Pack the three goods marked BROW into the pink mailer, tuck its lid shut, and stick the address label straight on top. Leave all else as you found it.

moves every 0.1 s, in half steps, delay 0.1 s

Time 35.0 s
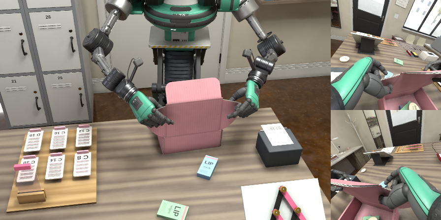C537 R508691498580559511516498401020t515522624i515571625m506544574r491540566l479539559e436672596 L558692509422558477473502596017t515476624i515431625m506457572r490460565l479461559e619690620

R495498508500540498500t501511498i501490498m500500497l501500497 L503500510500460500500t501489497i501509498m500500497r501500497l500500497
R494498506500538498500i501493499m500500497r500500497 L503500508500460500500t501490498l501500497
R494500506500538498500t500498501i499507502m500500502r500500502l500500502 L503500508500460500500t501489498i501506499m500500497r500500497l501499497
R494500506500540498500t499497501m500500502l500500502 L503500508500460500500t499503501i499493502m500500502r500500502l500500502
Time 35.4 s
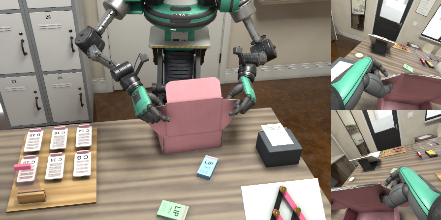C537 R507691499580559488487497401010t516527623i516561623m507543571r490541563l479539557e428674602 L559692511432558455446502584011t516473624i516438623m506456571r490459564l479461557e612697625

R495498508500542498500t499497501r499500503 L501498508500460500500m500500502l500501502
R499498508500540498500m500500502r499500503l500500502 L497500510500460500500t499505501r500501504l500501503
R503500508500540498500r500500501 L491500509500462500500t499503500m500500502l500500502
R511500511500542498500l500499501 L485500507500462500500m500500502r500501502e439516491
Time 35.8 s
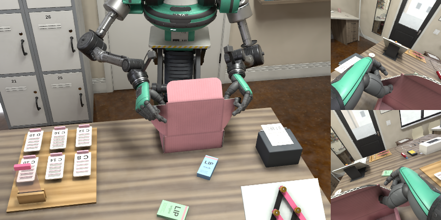C537 R505691500574558465459498409019t514522625i515569626m507543573r490541566l479540559e429681606 L560692512447557437424501565018t515477625i516431625m506456572r490459565l479461558e600704627

R517500513500540498500t501502500 L478502504500462500500t500499500e440510483
R523500510500534498500t501502500 L470502500500468500500e456500475
R529500510500526498500t501503500i500498500r500499499 L466500499500476500500e474492470
R531500510500514500500i500499500 L468500497500486500500t501494499i500505499r500500499l500500499e488490471
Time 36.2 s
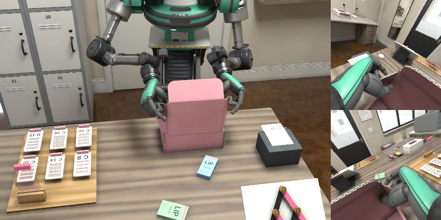C537 R507691502562557446436498423019t514523625i515570626m507544574r490541567l478539560e438689607 L557692513465557425409501542019t515477625i515431625m506456574r490460567l478461560e589706624

R529502512i500498500 L470500498500496498500t501491498i501508498m500501497r500500497l501500497e496492478
R521502518498500500500t502505499i500495499m500499499r500500499l501500499e504504502 L475500510498500498500t501489498i501512498m500500497e500498496
R510504529494500498500t501501500i500498500m500499501r500501500l501500500 L480502524494502498500t500492498i501512497m500500497r500500497l501499497
R501510540482500495500r500500501 L481508538482502495500t500495499i501512498m500500497r500500497l501500497
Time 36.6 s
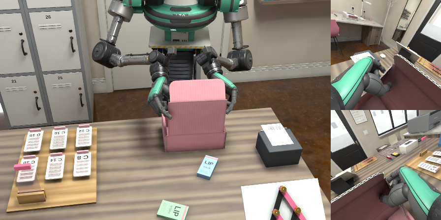C537 R512691504559556442431497427014t515526624i515567626m506544574r490540566l479539560e442691607 L552692513471556422407501536010t516468623i515431625m506456572r490460565l479461557e587705620

R498518546471498494500r500500501 L481516546469504492500t499508502i500502500m500501503r500500502l500500502
R496526548467494495500 L482524548467508491500m500501504r500500502l500501504
R495532544467488495500m499498500e467522565 L483530545469514488500m500501505l500500503
R491536539474480500500 L489534541475522488500i501505500r500499501l500500502
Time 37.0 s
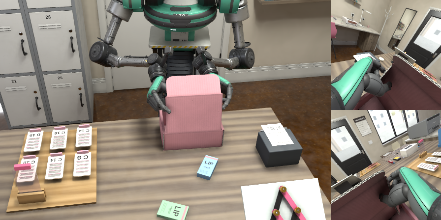C537 R510693513562542434432486428014t515526625i515566626m506544575r490540566l479539560e437696619 L550694521472542413407512536013t515471624i514430626m507456573r490460565l479461558e592708631

R491538537480476504500t500499500i500501500 L491538537483526487500t500502500m499500501e568486543
R490538531486476505500 L491538533491526487500i501508499
R492536525492478507500i499501499 L492536527497524488500
R495524512496486504500 L493526515500516494500i501510498m500500499
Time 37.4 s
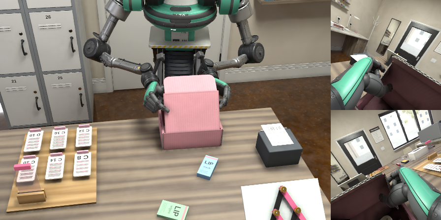C537 R508699521571533438444473422015t515526625i516569626m506543574r490540566l479539560e428697629 L548700530462532413415526547017t515474624i515427627m506457576r490460566l479461560e605706640

R500512502i499498499 Li501511498
Rm501501501 Li501511498
Rt500503499i500499499 L494506500i501512497
Rt500507498i501495499m500501500r500500499l500500499 L496504498
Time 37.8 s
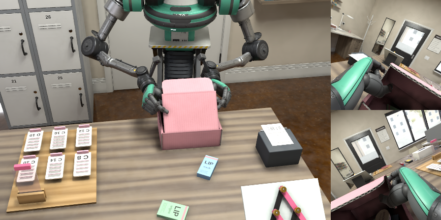C537 R508701523575532442449470419016t515525625i515570625m506543573r490540566l479539560e426696632 L548702532458532415419528551017t515474624i515428626m506456575r490459566l479461560e609704643

Rt500511498i501490498m500500498r500500497l500500497 L509498491502506498500i501512497
Rt500510498i501487498m500500497 L521490482502508498500
Rt500506499m500500497r500500497l501500497 L516482479502508500500
R502504500502500502500i500492498m500500497r500500497l501501497 L504480480500508500500i501503500
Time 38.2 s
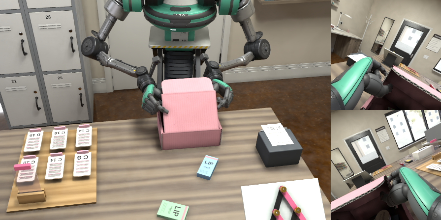C537 R508701523575532442449471419007t516533623i516568625m506544571r490540564l479539557e426696632 L550701530455532416421529553012t515474624i516438624m506457575r490459566l479461560e611703642

Rt499498501i500496499m500500497r500500497 L491486487500508500500i500501501
Rt499496501i500499500m500500497r500500497l500500498 L481494493502508498500i500499501
Rt499495501i499501500r500501498l500501498 L480500500500508500500i499498501
Ri499502500m500500499l500501499 L486506503500506500500i499495501
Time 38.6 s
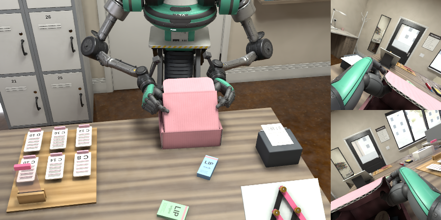C537 R508701523574533442450470419007t516533623i516565625m506544567r491540560l479540554e426696631 L549698527451533419424529558012t515474624i516439624m506457575r490459566l479461560e613702639

R502504500i499502500m500500502r499501501l500501501 L490512505i499495501
Rt500501500i500500501m500499503r499501502l500500502 L492518505e500500502
Rt500501500i500499500m500499504r500500503l500499503 L494516502i500497500m500501499
Ri500499500m500499504
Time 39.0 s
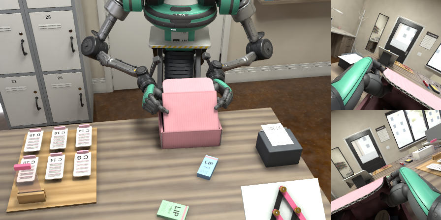C537 R508702524574533442450471419011t515530624i515568625m506544566r490541560l479541554e426696632 L547700528449532421425529560015t515474624i515433626m506456575r490459566l479461560e613702639

Rt500499501m500500504r500500502l500499502
Rm500500504r500500502 Lm501501500
Rm500500504l500500501 L498504502i499501500
hold
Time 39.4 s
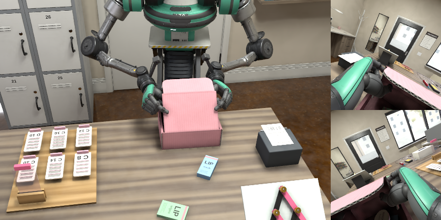C537 R508702524574533442450471419012t515529625i515568625m506543569r490541563l478539557e426696632 L547701528449532421425529560016t515474624i516431626m506456574r490459566l479461560e613702639

Ri500499500l501500501 Lm500501500
R498500498m500500502 Li499502499
R488492503i500499500m500500501l500500499 L500504500500506500500
R477484512t500499500i500501500m500500499l499500499 L502506500500510500500
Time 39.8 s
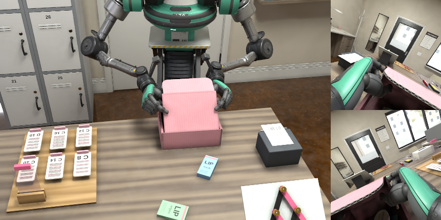C537 R507702524574533442450471419012t515529625i515569626m506543571r490541564l479539558e426696632 L547700528448532421426529561016t515475624i515431625m507457574r490459566l479461560e613702639

R468478533t500498500m500500499 L502506502502510500500i500502500m499501500
R466476551498500506500t500494500i500504500l500500501e448468532 L502506502502510500500
R468472555495496516500t500494500i500504500m500500501 L500506502m499500501
R472466550492492527500t500490500i500508500m500500502r500500501
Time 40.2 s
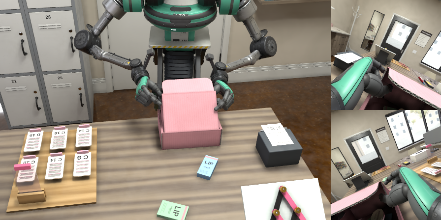C537 R501697532573535442451468419017t515526625i515572626m506543570r490541564l478539558e418691637 L547701528442532425431529566015t515475624i515432625m506457574r490459566l479461560e617699640

R471456542491492533500t500488500i500511500m500500503l501500501
R475448534489492535500i500508500m500500503r500500501 L500504500
R484438521489490535500i500503500r500500501 Li499502499
R496432506491490535500l500500501 Lm500499501
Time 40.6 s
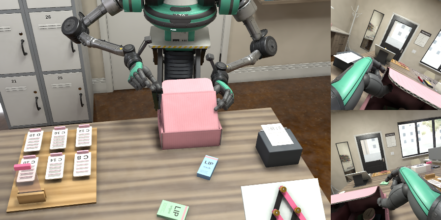C537 R495687541567548443466452419034t515514625i515582626m506543573r490541565l479539559e405678640 L547701528442532425431529566015t515475624i515432626m506457574r490459566l479461560e617699640

R516434495491492535500 Li499503499
R537442491491492535500m500500501 Lm501499501
R556458496491492535500e523500436 Li500503500
R566470501489492535500e533510433
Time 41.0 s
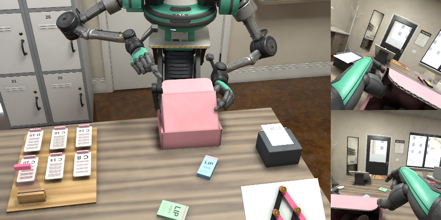C537 R499674540556561444485440421035t515512625i515582626m506543574r490541566l479539560e403669632 L547701528442532425431529566016t515475624i515432625m506456574r490459566l479461560e617699640

R571482505489492533500e541516435
R571492509491490533500
R571498511491490535500
R571500513489492535500 Lm499500500
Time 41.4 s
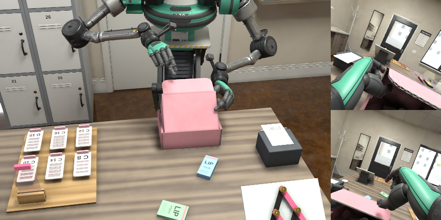C537 R514672541543569442507433426035t515512625i515582626m506543574r490541566l479539560e411672618 L547701528442532425431529566016t515475624i515432625m507456575r490459566l479461560e617699640

R573502514489492535500
R571504515491492533500e562502441
R567506513490492531500
R555512510492494527500 Li500503499
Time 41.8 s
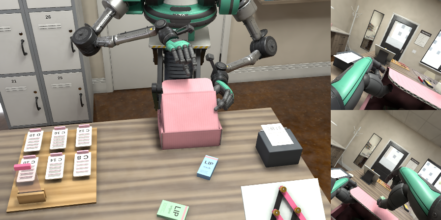C537 R529673544528574439529433432035t515512625i515582626m506543574r490541566l479539560e424674605 L547701528442532425431529566016t515475624i515432626m506456575r490459566l479461560e617699640

R533524505495496514500
R512534503498498506500 L502502504t500503500i499499499
R500538500 L513494509i499498500
R500534500 L524486520t500504500i499497500
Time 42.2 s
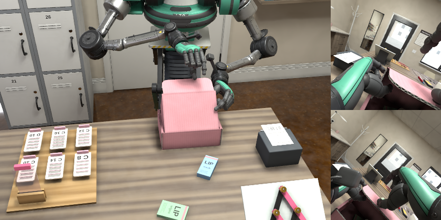C537 R535678545522575437538434435035t515513625i515582626m506543574r490541566l479539560e432676600 L547701528442533425431529566017t514476624i515432625m506456575r490459566l479461560e617699640

R500520500 L525480540t501508500i500491500
L522482550504504498500t500509500i500490500e548464528
L519490541511514491500t500507500
Rt500498499 L516500527517520487500t500503500
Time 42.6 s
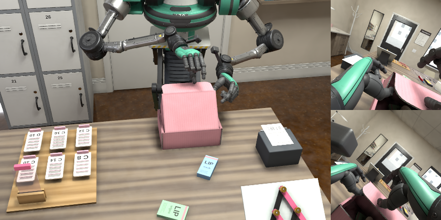C537 R535682545522575437538434435034t515513625i515582626m506543574r490541566l479539560e431678602 L552697537441535428433528569030t515485624i515423625m506456575r490459566l479461560e625694645

L518508519521524482500
L517514513523526482500
R500500500t500498500 L518518505523526482500
Rt500498500 L518522497523524482500
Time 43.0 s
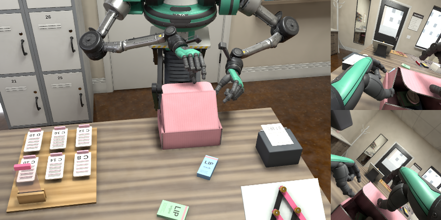C537 R535682545522575437538434435034t515513624i515582626m506543574r490541566l479539560e431677602 L556701541435553446450524583033t515486624i515421625m506456575r490459566l479461560e638678643

L515520485523524482500
L508518475523524482500
L504514470523524482500
Rt500497501 L497512466523524482500
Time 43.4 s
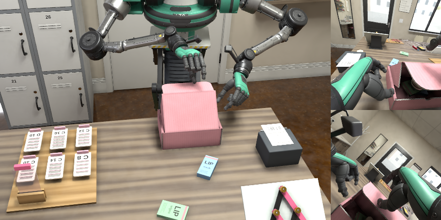C537 R535682545522575437538434435035t515513624i515582626m506543574r490541566l479539560e431678602 L558706538435569468469515594033t515486624i515421625m506456575r490459566l479461560e643666636

L491508467521524482500
L488504471519522484500
L488500479515518489500
L491498487511512493500
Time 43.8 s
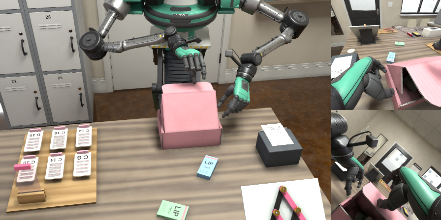C537 R535682545522575437538434435035t515512625i515582626m506543574r490541566l479539560e431678602 L557708532441580489486503599033t515486624i515421625m506456575r490459566l479461560e641664625

L496498494506506496500
hold
hold
L494514502500498500500
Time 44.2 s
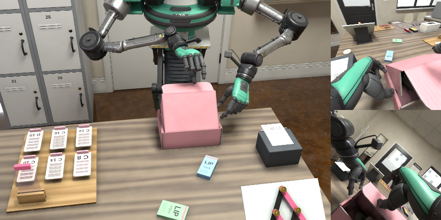C537 R535682545522575437538434435035t515512625i515582626m506543574r490541566l479539560e431678602 L556708532442582495491500600033t515486624i515421625m506456575r490459566l479461560e639664622

R500504500 L490526505
R500526500500498500500e494502506 L490528505500498500500
R500546500e491508513 L494522502
R499548490500498500500e495512512 L496518502
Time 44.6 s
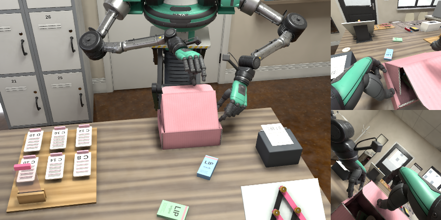C537 R535685545522575437538434435036t515512625i515582626m506543574r490541566l479539560e431678602 L555711532442581494489500599033t516487624i515421625m506456575r490459566l479461560e638666622

R500542476e500512506 Lt499499500
R501534464504500500500e506506498 Lt497500500
R503526460508500499500t500500499e509498491
R503518462510500501500t500501499 Li500500501
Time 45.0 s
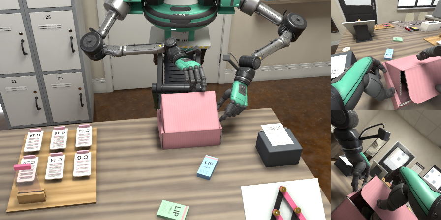C537 R536693541523576439539436434038t515509625i515582626m506543574r490541566l479539560e431680604 L555712532442581494490500599032t517486624i515421625m506456575r490459566l479461560e638666622

R503512466512500501500 L494516500t496500501
R502506478t500504500
Rt500505500 Lt495499500
Lt495500500i500499500
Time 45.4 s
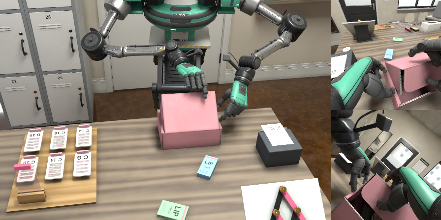C537 R536696536522580445539441430039t515509624i515582626m506543574r490541566l479539560e433678601 L555711532442581494489500599032t517486625i515421626m506456575r490459566l479461560e638666622

Rt500505501
R498504496t500505501 Lt494500500
R498524502500498500500 Li501498500
R496546506t500504500
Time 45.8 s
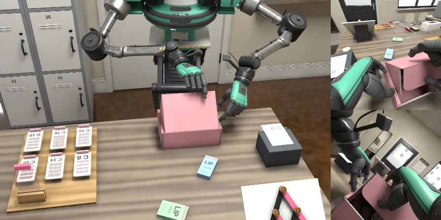C537 R536696536522580444539440430035t515512625i515582626m506543574r490541566l479539560e433678601 L555711532442581494489500599032t517486625i515421626m506456575r490459566l479461560e638666622

R494552506504498500500
R494550502510500501500 Lt493500499
R499530510518500501500m500501501e498494496 Lt498500500i499501500
R500518520528500504500 Lt501495500i500506500m500500498r500500499l500500499
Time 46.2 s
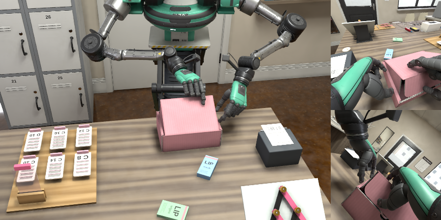C537 R535705539522582448540444428035t514513625i515584626m506543573r490541566l479539560e432681604 L554712532442581493489501599033t513485624i516417625m506456575r490459566l479461560e638667622

R498516528533498505500t501505500i501492500m500500499r500500499l500500499 Lt502491499i500511499m500500497r500500497l500500497
R498520530530498504500t501505499i502486500m500500497r500500497l500500497 L498512500t502487498i500513499m500500497l501500497
R498532526520498502500 L502494504500498498500m501500497r500500497
R498544522i503481501m500500497r500500497l501500497 L511478507498496496500t501490499i500510499m501500497r500500497l501499497
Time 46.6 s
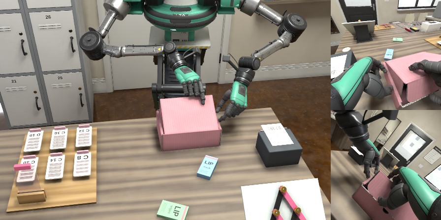C537 R535705544522591463540458419036t516519624i512596624m506544572r490541564l478539558e431678602 L555712532442581493489501599020t515476623i516425625m506456572r491460563l479461557e638667622

R499554518m500500497r500500497l501501498 L528478504485494493500t501493499i501508499m500500497
R501564516m500500497 L546494500475494486500t500493499i500507499m500500497r499500497l500500498
R501568514r499501498l500501499 L542504499477494488500t499505502i499498501m500500505r499500505l500501505
R502502496500500500500m500499498 L488502495508502505500t499506502i499496501
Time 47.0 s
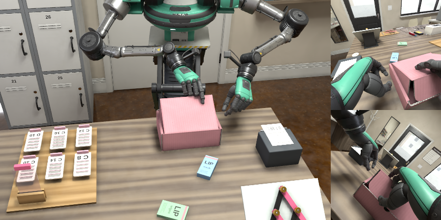C537 R534706545523589461540455420039t516520624i512600623m506548572r490541561l479540555e431679603 L562709533449584480485514598006t516467622i516435624m506456568r490460560l479460555e641664626

Rm500498499l500500499 Lt500500501i500502500m500500504r500500504l500500503
Rm500498498 Lt501491498i501509498m500500497r500499498l500499498
Rt500504500i501493500 Lt501490498i501511498m500500497r500500497l501500497
Rt499506500i500495500 Lm500500497r500500497l501500497
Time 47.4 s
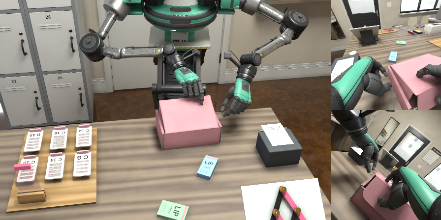C537 R535706544523589460540454420031t516517624i515580625m506545569r490541560l479540554e431680604 L559710532446583486486508599004t516466623i516438624m507456571r490459564l479461558e641665625

Rt499505500m500499498 Lt499509502i499493502m500500502r500500502l500500502
Rt500505500i501493500m500499498r500501499l500500499 Lr500500502l500500502
Rt500504500i501494500m500500498
R500496498500496502500t500502500i500496500 L496498502502498500500t500507500i499495500m499500502r500500502l500500502
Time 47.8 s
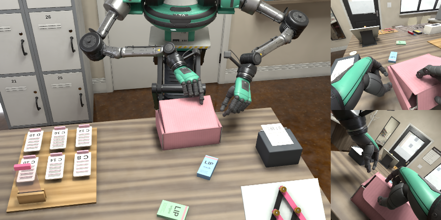C537 R535706544523589461540455420029t516518624i515580625m506544567r490542559l478540554e431680604 L559709532446583486486508599012t515472624i516434625m507456572r490460564l479461558e641664625

R498486498500490504500t500501500i500497500m500500501r500499501l501500501 L485492511506496504500t500508500i499492500
R498474500496488502500i500498500m500499503r500499502l501500502 L477488514508494505500t500507500l500500501
R498462500486492499500t499500500i500499500r500499503l501499503 L475490514508494503500i500496500m500500501
R500458496476498496500t498496500i500501500m500500503r500499503e492496505 L481492510508496503500
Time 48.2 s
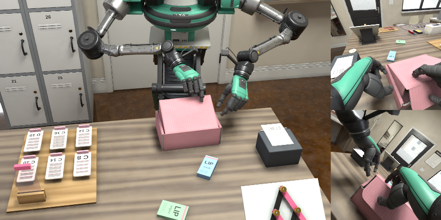C537 R535702544524589460545454424028t517518625i515578626m506544568r490541561l479540555e429677603 L555707535444582488483503598023t515480624i515426625m506456574r490460566l478461560e640665624

R502462494471500494500t498497500i500501500m500500506r500499505l500499504 L490496505
R504470494476500496500t498494500i500503500m500500505r500499503 L496506500
R502484496486500497500t498495500r500500502l500500502 L494516500
R502496498494500498500r500500501l500500501
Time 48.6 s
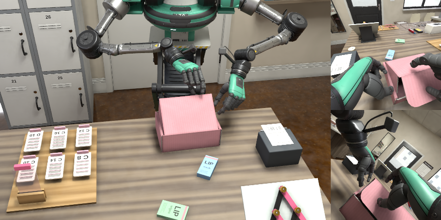C537 R535694542526579445544440434034t515513625i515580626m506543574r490540565l479539559e428677604 L553708536443582489482500598024t515480624i515426625m506456574r490460566l478461560e639666623

R500500498t499497499
R500500500t499498499
Rt499499499
L497506490500502500500
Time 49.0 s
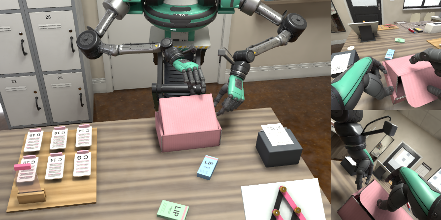C537 R535694542526578444544438434037t515510624i515581626m506543574r490540566l478539560e428678605 L553708536443582489482500598024t515480624i515426625m506456574r490460566l478461560e639667623

L492512481
Rt500501501 L492514479500502500500
L493514483500502500500
R496504494496502498500 L495516490
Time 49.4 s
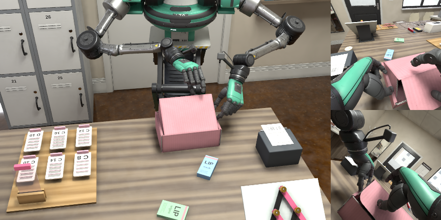C537 R535694542526579444544438434036t514511624i515581626m506543574r490540566l478539560e428678605 L551711532443582490483500599025t515481624i515426625m506456574r490460566l478461560e637669621

R493508489492504497500t500501500 L498520498
R494508478t500501500 L498520500
R500506472 Lt496499500
R503504468 Lt495500500
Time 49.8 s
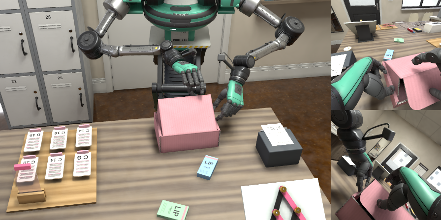C537 R534695540526576441542436436036t515511625i515581626m506543574r490540566l478539560e428679606 L551711531443581491484500599025t519481624i515426625m506456574r490460566l478461560e636670620

R504508470502500500500t499502500 Lt494500500
R502516480508500501500t500503500 Lt493501500
R501524492512500503500t500504500 Lt492500500
R500534498518500503500 Lt491500501
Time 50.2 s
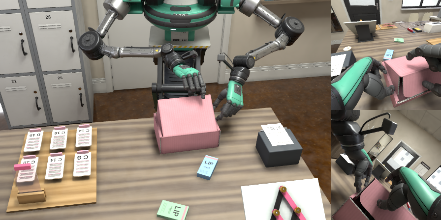C537 R535697536526579444542439433036t515511624i515581626m506543574r490540566l478539560e430679604 L551711531443581491484500599024t519480624i515426625m506456574r490460566l478461560e636670620

R500540498524500504500t500503500 Lt490501501i500500501
R500542496529500506500e505484484 Lt490501500
R500542496529500506500e505482482 Lt490501500
R498532496520500502500t500501500 Lt489502499
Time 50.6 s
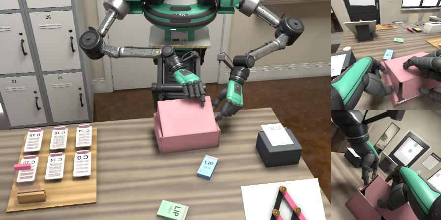C537 R535704536523588458544452424034t515513624i515581625m506544573r490540566l478539560e431677602 L551711531442581491484500599024t518479625i515425626m506456574r490460566l478461560e636670620

R498530496t501501500 Li500501499
R498528494506500502500i501497500 Lt489503499i500501499
R500526494504500502500 Lt490503499
Ri501495500 Lt490503500
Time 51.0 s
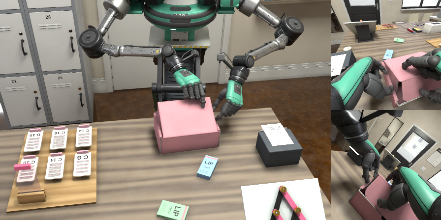C537 R535704537523590464544457421036t515513624i514584625m506545573r490540566l478539560e431675600 L551711532442581490484500599023t516479624i515426625m506456574r490460566l478461560e636670620

R498522496502500500500t500501500 L500518498502500498500
R498502502492500499500i501494500m500498502 L502520498508500499500
R498478506478500496500m500498503 L502522496512500499500t490504500
R502466502471498494500i502493500 L500522498510500499500
